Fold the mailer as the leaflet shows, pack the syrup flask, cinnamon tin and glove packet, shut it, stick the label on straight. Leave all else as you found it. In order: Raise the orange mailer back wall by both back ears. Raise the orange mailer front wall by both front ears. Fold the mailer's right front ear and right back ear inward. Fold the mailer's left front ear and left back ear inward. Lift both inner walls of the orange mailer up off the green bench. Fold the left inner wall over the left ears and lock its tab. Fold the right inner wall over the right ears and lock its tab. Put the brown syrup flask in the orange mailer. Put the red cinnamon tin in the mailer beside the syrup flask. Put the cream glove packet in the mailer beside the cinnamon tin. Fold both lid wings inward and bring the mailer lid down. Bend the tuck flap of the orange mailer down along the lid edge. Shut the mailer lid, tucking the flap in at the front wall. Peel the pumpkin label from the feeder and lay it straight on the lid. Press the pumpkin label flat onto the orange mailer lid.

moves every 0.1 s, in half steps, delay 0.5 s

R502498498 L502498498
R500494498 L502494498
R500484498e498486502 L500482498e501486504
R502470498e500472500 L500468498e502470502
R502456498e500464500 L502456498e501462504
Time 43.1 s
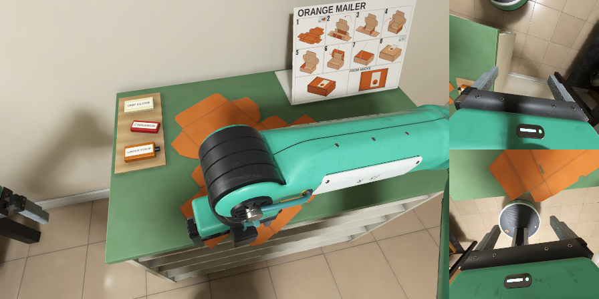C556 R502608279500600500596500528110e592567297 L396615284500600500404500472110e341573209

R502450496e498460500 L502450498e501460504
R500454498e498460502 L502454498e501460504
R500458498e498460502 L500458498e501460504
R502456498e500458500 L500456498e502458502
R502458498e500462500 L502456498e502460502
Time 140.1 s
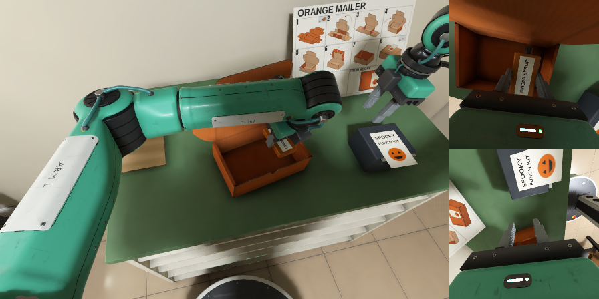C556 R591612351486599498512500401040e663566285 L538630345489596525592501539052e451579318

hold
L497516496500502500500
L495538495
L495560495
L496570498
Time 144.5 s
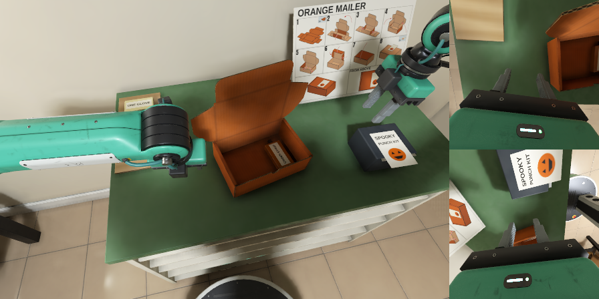C556 R590612351486599498512500401040e663566285 L473626323500596528600500499057e382569289

L444514592500572502500e511498522
L449516605502570500500
L450516609502570500500
L451518607502570502500
L454522597502564502500
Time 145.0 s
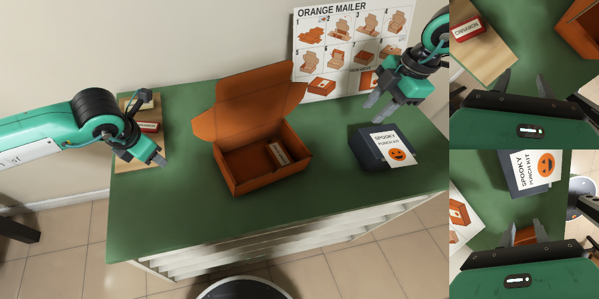C556 R590612351486599498512500401040e663566285 L453629334519596520574499432057e366566269

L464534578500550500500
L476542551500534500500
L487540521502518502500
L496530503
hold
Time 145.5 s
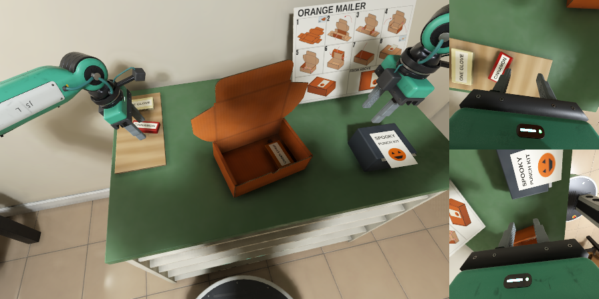C556 R590612351486599498512500401040e663566285 L438634362527596504516500401057e374568281

hold
hold
hold
L500500498
L502504500
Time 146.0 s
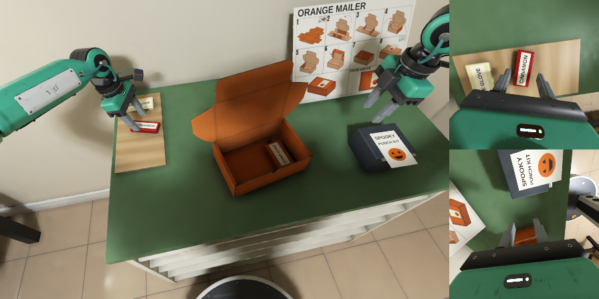C556 R590612351486599498512500401040e663566285 L433644375528596496489500401057e384574290

L502508502
L502510500
L500510498
L498510498
L498508498
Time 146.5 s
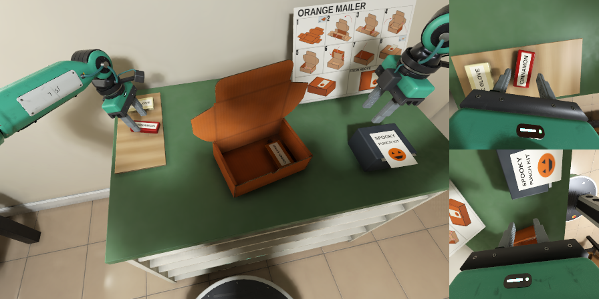C556 R590612351486599498512500401040e663566285 L433645375527596497489500401057e384574290

L500508498
L500510498
L500510498
L500508498
hold
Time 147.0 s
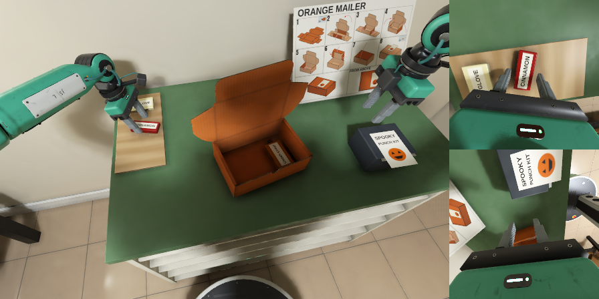C556 R590612351486599498512500401040e663566285 L433648375527596497489500401057e385576291

hold
L500498498500500500495
hold
L500498498500500500495
L500498496500500500495
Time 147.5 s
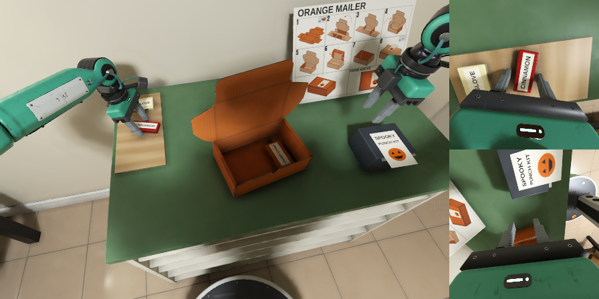C556 R590612351486599498512500401040e663566285 L433651375527596497489500401057e385577291

hold
L498498498500500500495
hold
L500498498500500500495
hold
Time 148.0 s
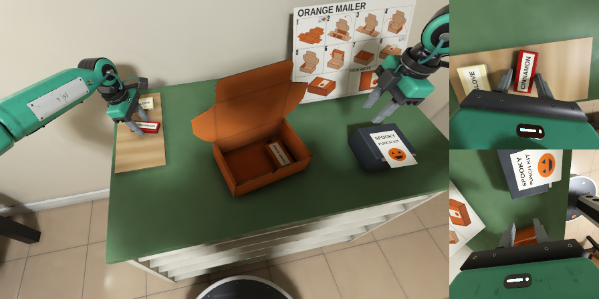C556 R590612351486599498512500401040e663566285 L433651376527596497489500401046e386577291

L500498498502500500495
hold
hold
L498484498
L500468496
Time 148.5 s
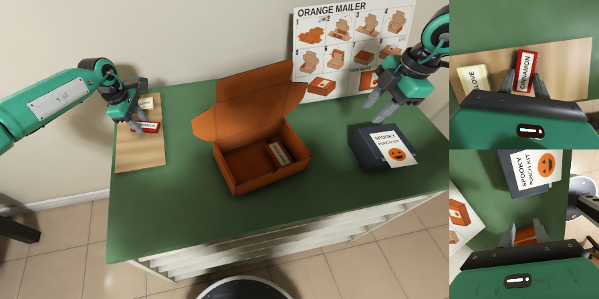C556 R590612351486599498512500401040e663566285 L433651375527596496489500401040e385577291

L506448487500494500500
L512436469500482500500
L526444439500464498500e457466460
L537458410500448498500e448472445
L545468395500438498500
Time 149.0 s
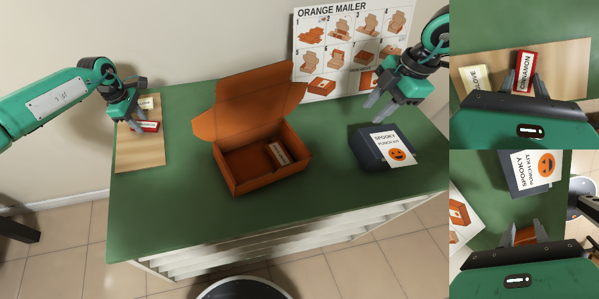C556 R590612351486599498512500401040e663566285 L433649375527596497489500401039e385577291

L548474389498434498500
L550476387498434498500
L550476391500432500500
L554478408500430500500
L559482429498430498500e508496515
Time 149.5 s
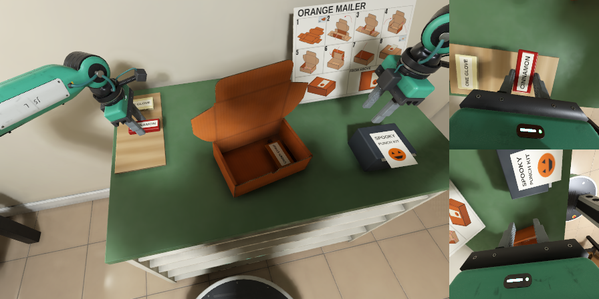C556 R590612351486599498512500401040e663566285 L440635360526596506520501402039e375569281

L567486450498428498500
L569488464500426500500
L570488470500426500500
L572488471500426500500e570512587
L570488470500428500500e584510589
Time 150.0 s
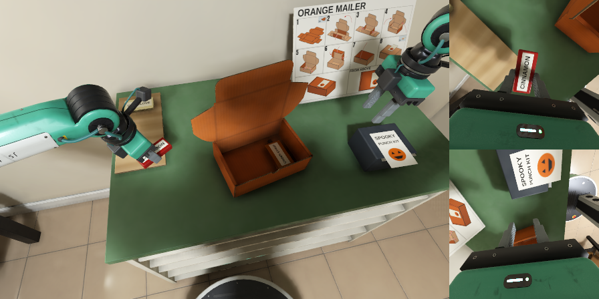C556 R590612351486599498512500401040e663566285 L454629333518596521575501434039e366566269

L572488473500430500500e592514586
L576494487500442500500e597520578
L582500504500458500500e600516571
L588506525500478498500
L592510542500492498500
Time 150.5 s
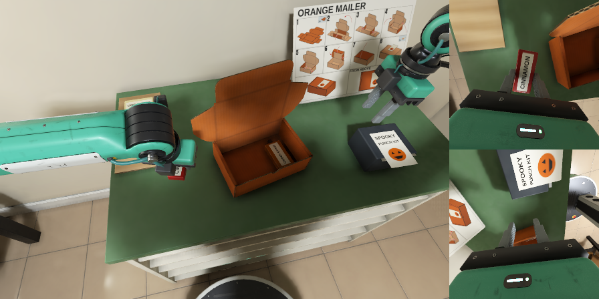C556 R590612351486599498512500401040e663566285 L473626323500596528600500498039e379568286

L593512548
L595512550
L593512550
L587512549
L568508539
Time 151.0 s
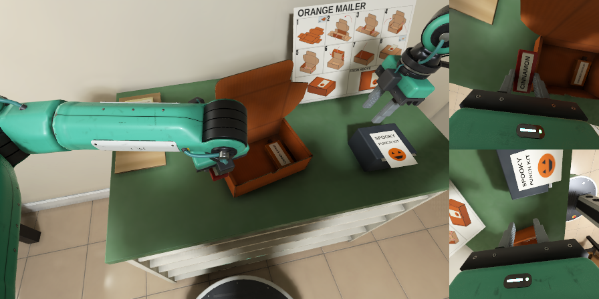C556 R591612351486599498512500401040e663566285 L496626325490596525593501537039e406572307

L543504524
L521502511
hold
L498498500502500500500
hold
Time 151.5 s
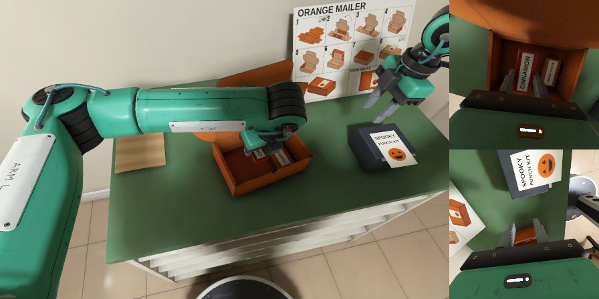C556 R591612351486599498512500401040e663566285 L522630338489596525593501537039e432575316

L498500498
L500516498
L500538498500498500500
L500558498
L500570498
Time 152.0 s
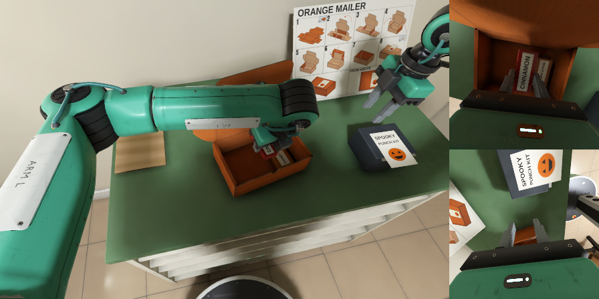C556 R590612351486599498512500401040e663566285 L526631340490596526593500537039e438576318

L498564498
L498550498e503522494
L498534498e502512496
L498520498
L498510498
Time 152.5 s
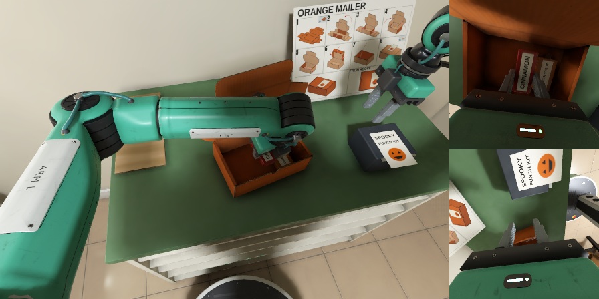C556 R591612351486599498512500401040e663566285 L527641341489596525592501538039e439580317

hold
hold
L498500498500500500510
L498500498500500500505
hold
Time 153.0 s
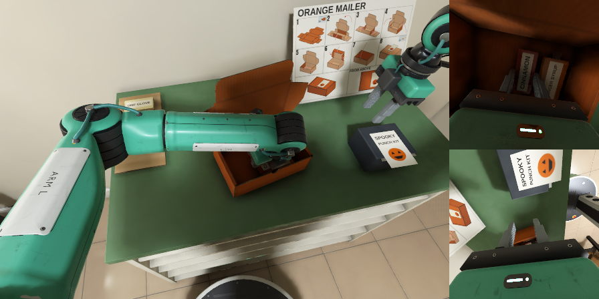C556 R590612351486599498512500401040e663566285 L527652341489596526592500538039e440586315

hold
L498490498
L498478498
L498454498
L498424498
L493402495500500500503
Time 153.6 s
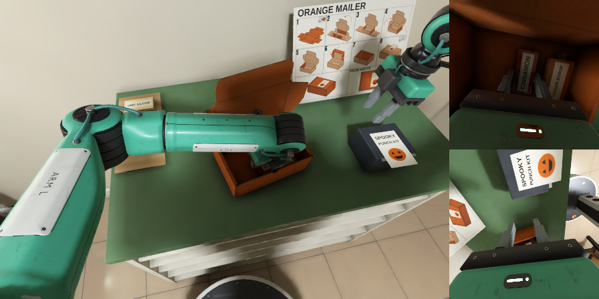C556 R591612351486599498512500401040e663566285 L527652341489596526592500538044e440586315

L481396488
L457416475500500500509
L425452458
L398478443500500500508
L385492435
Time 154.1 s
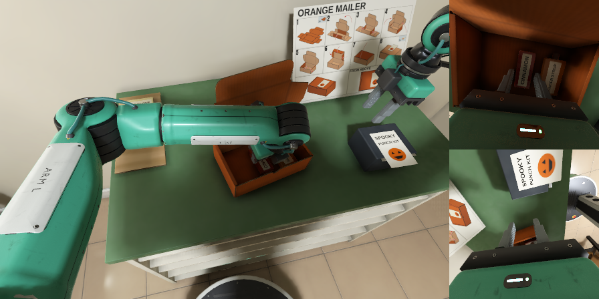C556 R591612351486599498512500401040e663566285 L527642341489596526593500538044e439581316

L383500435498502500508e387496454
L384502441498506500500e384492443
L388504460500520502500
L393510487500542502500
L400512510498562500500
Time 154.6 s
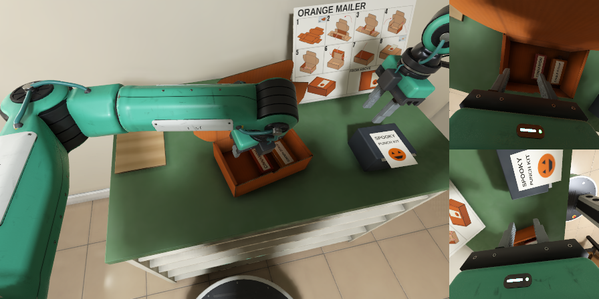C556 R591612351486599498512500401040e663566285 L511624332490596526593500538062e423573314

L404512526498574500500
L405512533500578502503
L407512537500578502500e427480406
L415512550500572500500e449482427
L426510574500562500500e474488463
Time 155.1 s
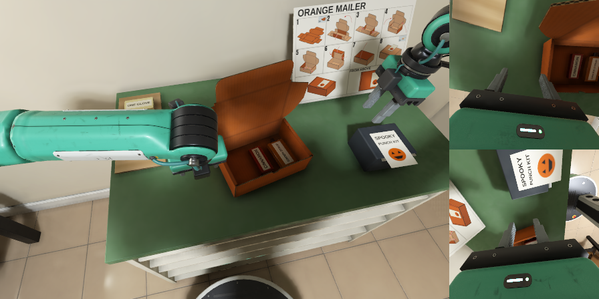C556 R591612351486599498512500401040e663566285 L481625321494596528598500521070e391571297

L436512593500552500500
L444512608500546500500
L449510617502542500500
L451510619502540500500
L449510617502540502500
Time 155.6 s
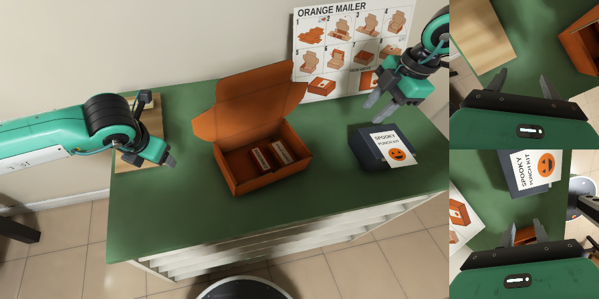C556 R590612351486599498512500401040e663566285 L455629332513596524588500453073e368566271

L449510617502540502500
L450508613502538502500
L452510609500536502500
L457514600500534500500
L468528581502528500500
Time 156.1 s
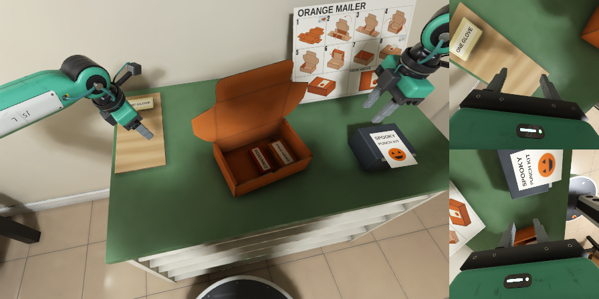C556 R590612351486599498512500401040e663566285 L440632362523596516560499420073e372567278

L477538554502520502500
L491538525
L500530504
L500516496
hold
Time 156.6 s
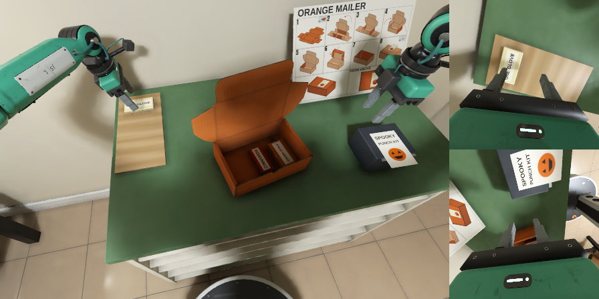C556 R590612351486599498512500401040e663566285 L426636393527596507529499404073e391571297

hold
hold
hold
hold
L500498496
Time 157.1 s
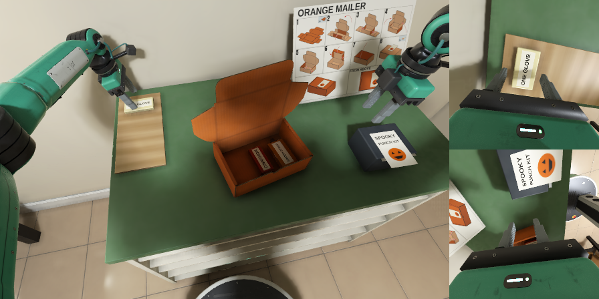C556 R590612351486599498512500401040e663566285 L423644401527596505520500402073e403576305

hold
L500498496
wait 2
L499500496
L501504494500502500500
L501508494
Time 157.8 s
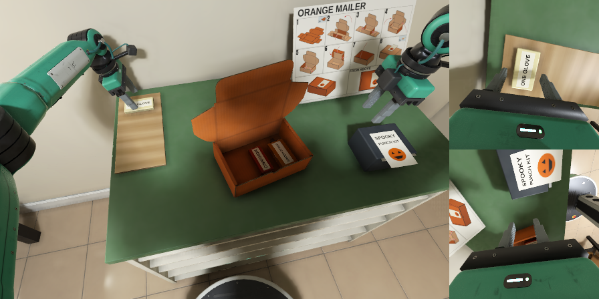C556 R590612351486599498512500401040e663566285 L423645401527596505520500402073e403576305

L501508494
L501508494
L501508494
L499510496
L499510496
L500510496
L500508498
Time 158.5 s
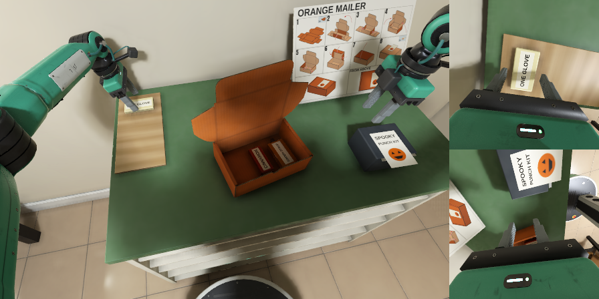C556 R590612351486599498512500401040e663566285 L423646400527596505519500402073e403577305

L500508498
L500508496
L499508496
L498506498
hold
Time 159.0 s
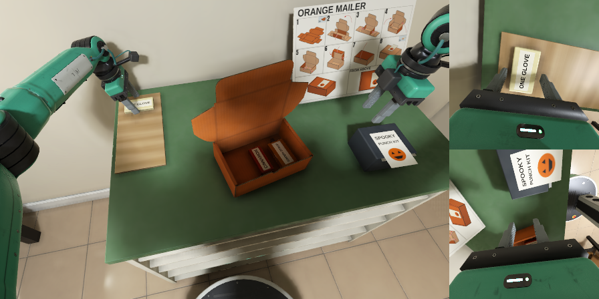C556 R590612351486599498512500401040e663566285 L423649400527596505519500402073e404578305

hold
L498502498500500500497
hold
L499502496500500500497
hold
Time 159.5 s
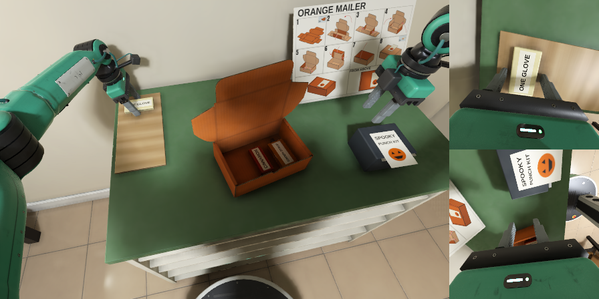C556 R590612351486599498512500401040e663566285 L424652400527596505519500402073e405579305

L499502496500500500497
hold
L499502496500500500497
hold
L499502496500500500497
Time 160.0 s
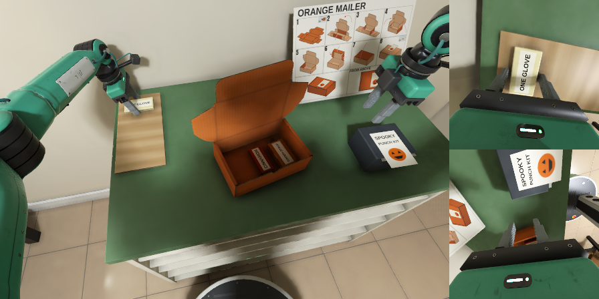C556 R590612351486599498512500401040e663566285 L424652400527596505519500402068e405579305

hold
L498498498500500500497
hold
L500498496500500500497
hold
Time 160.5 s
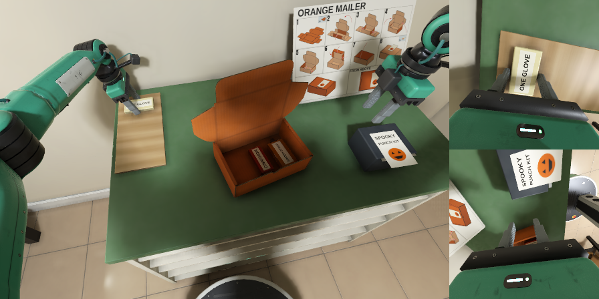C556 R590612351486599498512500401040e663566285 L423652400527596505519500402062e405579305

L500498496500500500497
hold
L499498496500500500497
L499496496
hold
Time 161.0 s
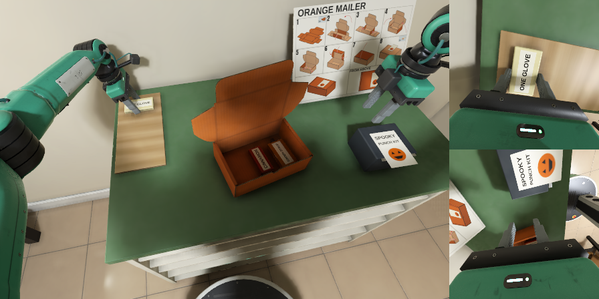C556 R590612351486599498512500401040e663566285 L423652400527596505519500402056e405579305

L500494498500500500497
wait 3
L499484496
L501468494
L504450484502496500500
L512440467502490498500
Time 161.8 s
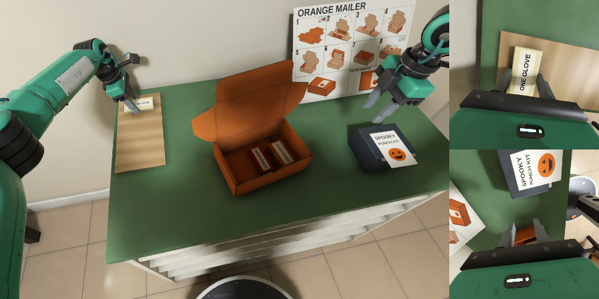C556 R590612351486599498512500401040e663566285 L423651400527596505519499402055e405579305

L523448440500482498500
L537466416500474500500
L545478397500468500500
L548480387500464498500
L551482383498462498500
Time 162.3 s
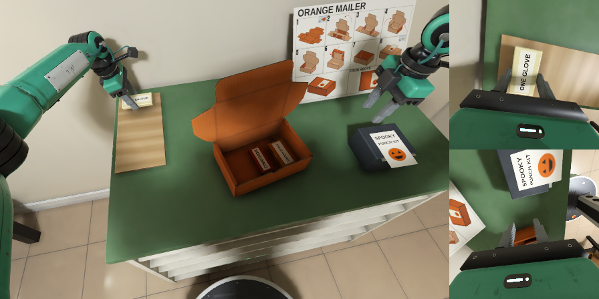C556 R590612351486599498512500401040e663566285 L424643398527596506521500402055e400576303

L551484381498462498500
L551484383500462498500
L551482383498462498500e469486456
L553482384498460498500e476486465
L554484388498460500500
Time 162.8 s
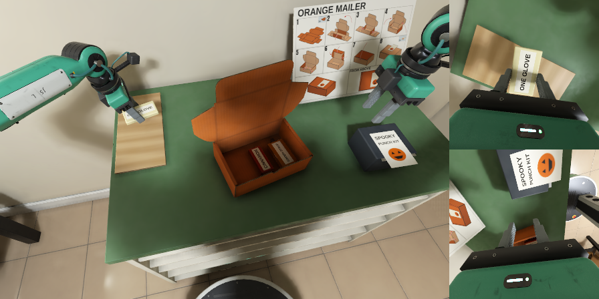C556 R590612351486599498512500401040e663566285 L435635373524596514548501412055e378571285

L560486405498454500500
L568484426500444500500
L575486447500436500500
L582488460498430498500
L585488466498426498500e581512597
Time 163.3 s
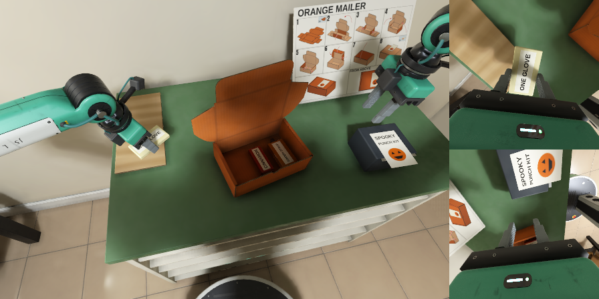C556 R590612351486599498512500401040e663566285 L449631341518596522577500436055e367567270

L585486468500426500500
L586488474500434500500
L586496486500444500500
L587504511500462500500
L588512535500482500500
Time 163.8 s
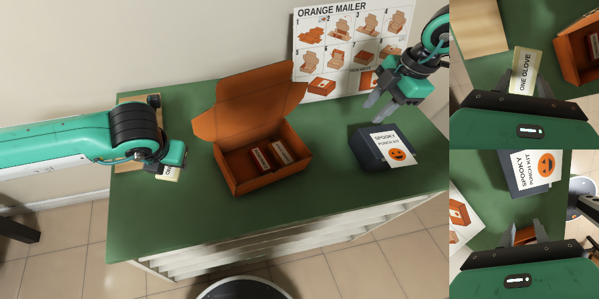C556 R590612351486599498512500401040e663566285 L469627324504596527599500488055e375570281

L589516549e591510546
L586518553e586504539
L569514543
L547508530
L522504515
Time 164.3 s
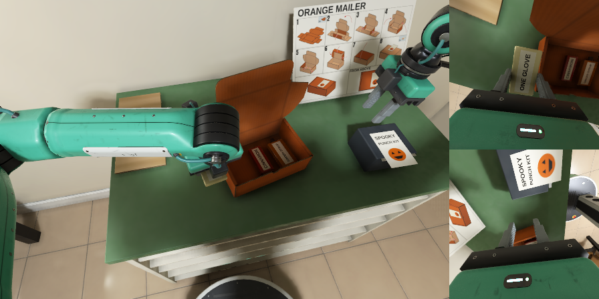C556 R591612351486599498512500401040e663566285 L493626323490596525593500537055e403575305

hold
hold
L498498500
hold
L498514498
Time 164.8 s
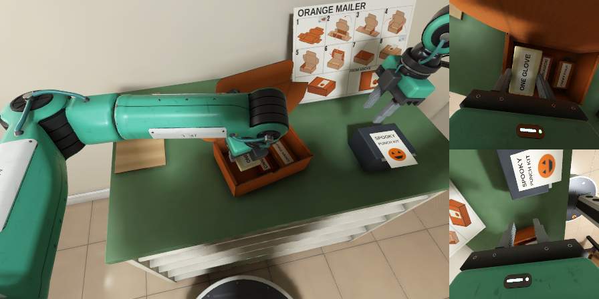C556 R591612351486599498512500401040e663566285 L512630334489596525592501538055e424577314

L499534496
L499554496
L498568498
L498566498
L498554498
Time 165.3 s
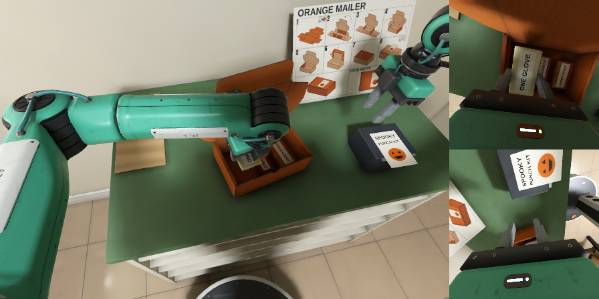C556 R591612351486599498512500401040e663566285 L512631334489596525593500538055e425577314

L498538498
L499524496
L498512498
hold
hold
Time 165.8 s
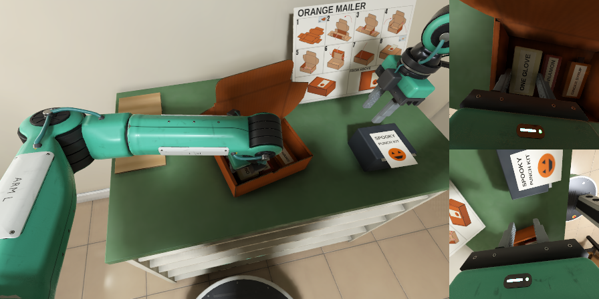C556 R591612351486599498512500401040e663566285 L512647334489596525593500538055e425585313

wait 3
L496498500
hold
hold
L498498498500498500506
hold
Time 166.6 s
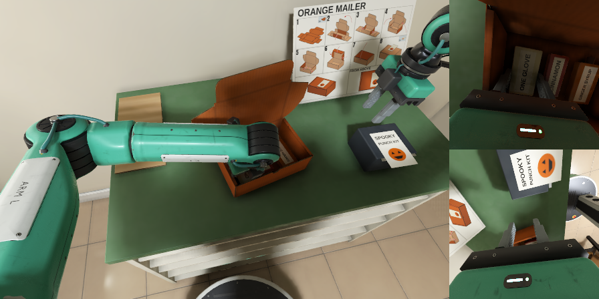C556 R591612351486599498512500401040e663566285 L512652334489596525593500538055e425588312

hold
R496494503500498498500 L498488498
R493488511500498496500 L500474498
R485478520501496494500 L502444500
R482470530499492492500 L504416500
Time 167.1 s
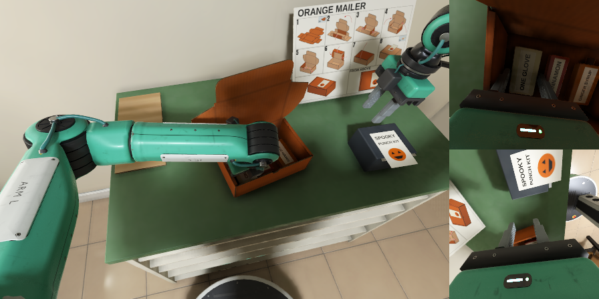C556 R591612351486599498512500401040e663566285 L512652334489596525592500539061e425588311

R479466538499490490500 L508398501500506500500e502444514
R477464541499490488500 L506392501498516500497e502432514
R477466539501490490500 L496406498494534501500e487442506
R477466537501492490500 L487430492490556503497
R482472528501494492500 L481446490487570504500
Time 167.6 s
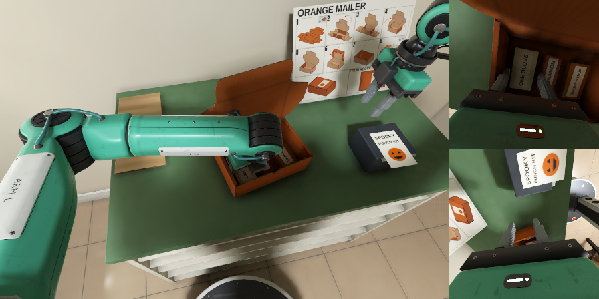C556 R589609355489599498515500401040e661566289 L513643335489596525592500539061e425586312

R488480519501496494500 L479452491487576506497
R495488507 L485452492485578506500
L489452493485580504497
R498498498500498500500 L491450495485580504500
L489450495485578506497
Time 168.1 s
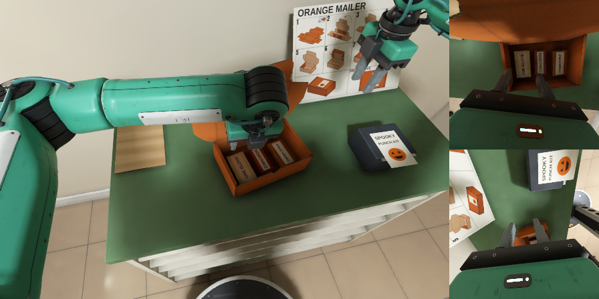C556 R583600366499600497523497403040e650563303 L512619334496597522600503506055e422570314

L487450494485578506500
L487452494485576504497
L489460495490562503500
L493472495492544503497
L497484496496524501500
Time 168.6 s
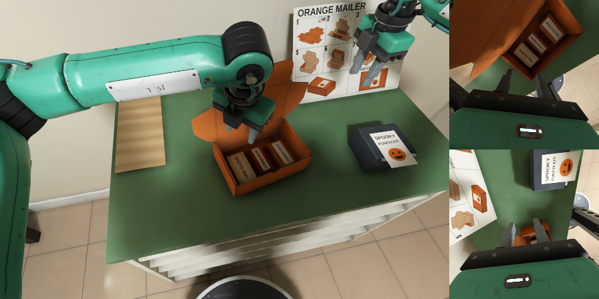C556 R582599368501600497525497403040e647561306 L509606333503600509577504436046e415562313

hold
R498498498
hold
hold
hold
